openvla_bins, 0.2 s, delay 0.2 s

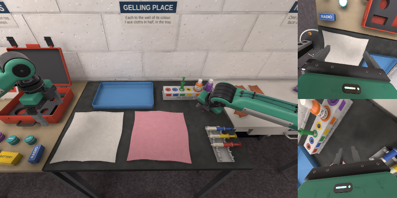R 271 43 695, -1 28 96, 77 62 -18, 27. L -393 50 550, 1 72 70, -1 -70 72, 110. Base. Head 0 44. Camera 1386, 0 -72 -70

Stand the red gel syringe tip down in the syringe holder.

136 141 116 111 128 152 69 128 128 128 128 128 128 255 128 128 128 128 128
